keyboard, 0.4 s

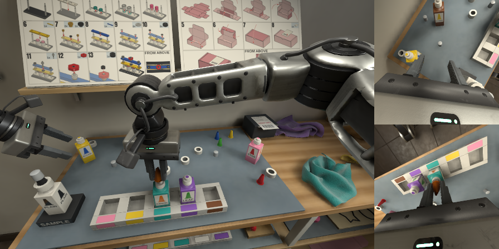R -72 307 258, 0 100 0, -100 0 4, 18. L -361 296 353, 41 80 44, 45 24 -86, 59. Base. Camera 451, 0 53 85, 100 0 0

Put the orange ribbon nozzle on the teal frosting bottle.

R> x4 L> a67 f51 w36 k7 q13 l12
